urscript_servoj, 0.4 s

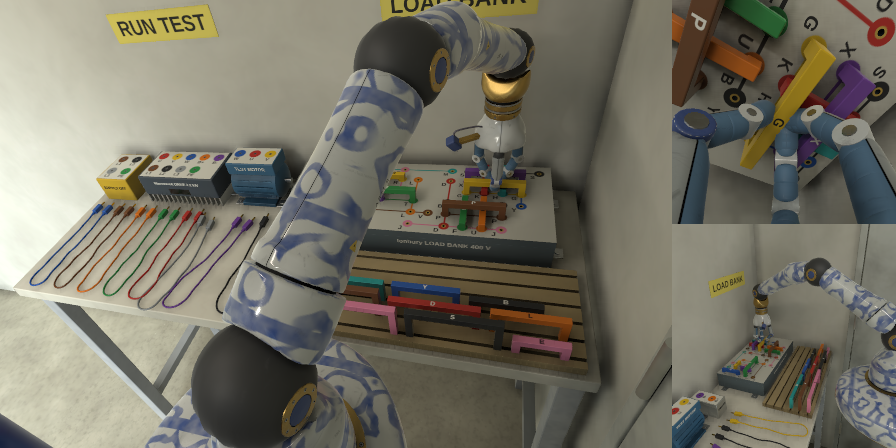R joints 19 55 -4 62 4 62 -23, 626 -206 79, 1 1 -100, 100 1 1, 4, tips 0 -15 145, 3 6 144, -6 6 143. Torso joints 540. Base. Camera -96 -185 645, 68 31 -67, 27 -95 -17
servoj([0.3241, 0.9643, -0.0621, 1.0833, 0.0772, 1.0899, -0.4093])
rq_move(248)
set_thumb([0.000, -0.015, 0.145])
set_index([0.003, 0.006, 0.144])
set_middle([-0.006, 0.006, 0.143])
set_torso([0.540])
set_base([0.000, 0.000, 0.0000])

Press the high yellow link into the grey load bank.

servoj([0.3246, 0.9639, -0.0615, 1.0860, 0.0777, 1.0843, -0.4094])
rq_move(205)
set_thumb([0.000, 0.005, 0.134])
set_index([-0.020, -0.010, 0.124])
set_middle([0.015, -0.008, 0.126])
set_base([0.000, 0.000, -0.0001])
